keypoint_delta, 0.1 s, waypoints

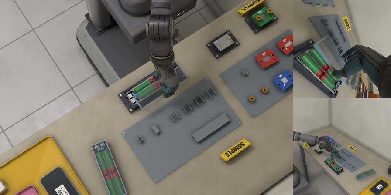R 45 1171 365, -32 94 -13, 56 8 -83, 29, tips 13 9 105, 13 64 105, 5 37 53. Base. Camera 1230, 0 96 28, 100 0 0

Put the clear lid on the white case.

R480507519509502488492499513t500508499i501492499m500500500 B500500500
